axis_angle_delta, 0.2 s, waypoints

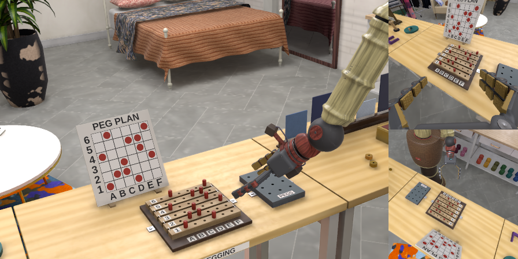R 439 447 176, 68 30 -67, 40 -92 -1, 132. Camera -404 1189 851, 75 -52 -41, -59 -81 -5

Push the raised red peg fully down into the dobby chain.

done
